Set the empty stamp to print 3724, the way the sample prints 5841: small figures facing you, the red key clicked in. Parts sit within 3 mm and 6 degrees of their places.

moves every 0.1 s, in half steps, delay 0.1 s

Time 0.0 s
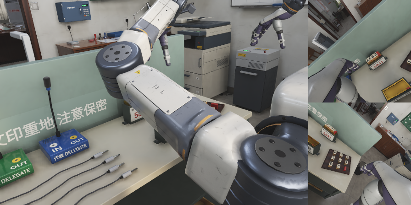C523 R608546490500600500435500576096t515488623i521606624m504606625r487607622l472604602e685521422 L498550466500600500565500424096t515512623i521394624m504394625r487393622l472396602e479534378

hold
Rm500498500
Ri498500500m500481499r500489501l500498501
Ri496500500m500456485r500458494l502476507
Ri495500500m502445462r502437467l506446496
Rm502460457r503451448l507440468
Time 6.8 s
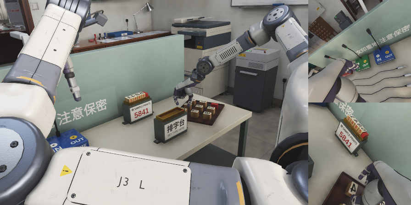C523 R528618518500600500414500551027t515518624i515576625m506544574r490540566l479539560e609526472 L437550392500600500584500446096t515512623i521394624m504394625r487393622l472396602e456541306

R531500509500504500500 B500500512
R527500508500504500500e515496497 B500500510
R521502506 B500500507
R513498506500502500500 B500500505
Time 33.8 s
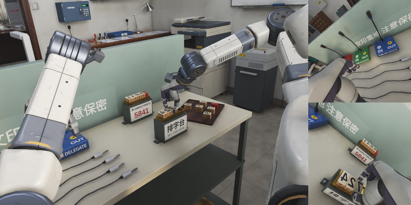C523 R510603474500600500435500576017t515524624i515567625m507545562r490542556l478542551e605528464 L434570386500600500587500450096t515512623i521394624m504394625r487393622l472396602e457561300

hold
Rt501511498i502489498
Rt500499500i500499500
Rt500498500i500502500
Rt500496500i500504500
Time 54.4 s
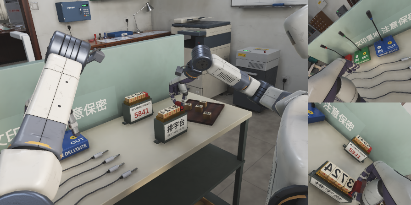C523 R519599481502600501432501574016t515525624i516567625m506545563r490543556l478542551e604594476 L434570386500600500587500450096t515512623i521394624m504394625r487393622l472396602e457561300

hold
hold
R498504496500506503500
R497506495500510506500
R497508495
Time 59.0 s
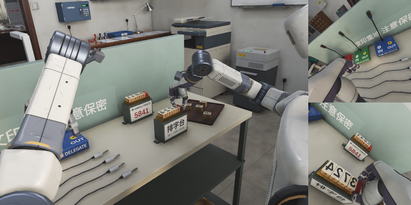C523 R519603481500600501436499577021t515522624i516571625m506545563r490543556l478542551e606596476 L434570386500600500587500450096t515512623i521394624m504394625r487393622l472396602e457561300

Rt500494500i499506500m500500506r500499505l500499503
Rt500499500m500500506r500499504l501498506
Rt500501500i500498500m500500506
Rr500500502l500500503
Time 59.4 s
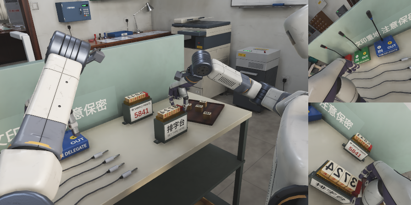C523 R519603481500600501436499577033t515514624i515579625m506544571r490541561l478539556e606596476 L434570386500600500587500450096t515512623i521394624m504394625r487393622l472396602e457561300

R500496500t500501500r500500502l500500502
R500486500r500500502
R500470500r500500502
R501450498r500500502e479480506
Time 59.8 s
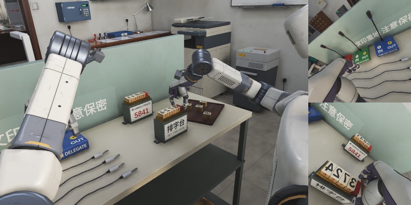C523 R519601481500600501436499577031t515515624i515578625m506544574r490541564l478539559e606595476 L434570386500600500587500450096t515512623i521394624m504394625r487393622l472396602e457561300

R511434493r500500502e492458509
R527426486e515442510
R542430481e529438506
R549438479e537448503
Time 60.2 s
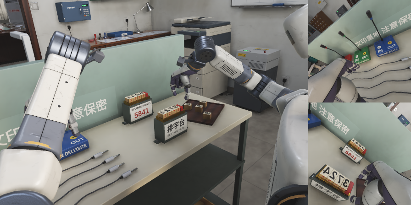C523 R522588479500600501436499577031t515515624i515578625m506544574r490541566l478539559e604588477 L434570386500600500587500450096t515512623i521394624m504394625r487393622l472396602e457561300

R541454482e524464499
R527470486e514476499
R514484493e508486499
R505492497
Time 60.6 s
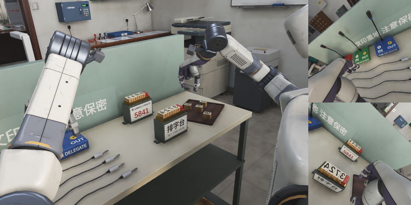C523 R529580476500600501436499577031t515515624i515578625m506544574r490541566l478539559e609580478 L434570386500600500587500450096t515512623i521394624m504394625r487393622l472396602e457561300

R503498500
hold
hold
hold
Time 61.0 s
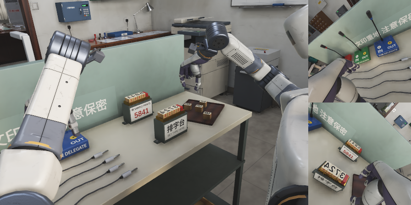C523 R530579475500600501436499577031t515515624i515578625m506544574r490541566l478539559e610579478 L434570386500600500587500450096t515512623i521394624m504394625r487393622l472396602e457561300

hold
hold
hold
hold
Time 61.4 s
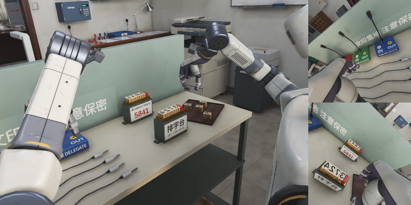C523 R530579475500600501436499577031t515515624i515578625m506544574r490541566l478539559e610579478 L434570386500600500587500450096t515512623i521394624m504394625r487393622l472396602e457561300

hold
hold
hold
hold
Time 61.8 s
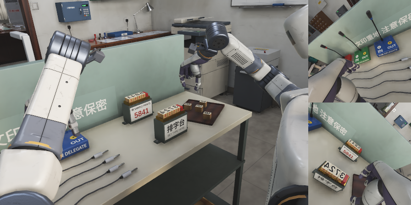C523 R530579475500600501436499577031t515515624i515578625m506544574r490541566l478539559e610579478 L434570386500600500587500450096t515512623i521394624m504394625r487393622l472396602e457561300

done
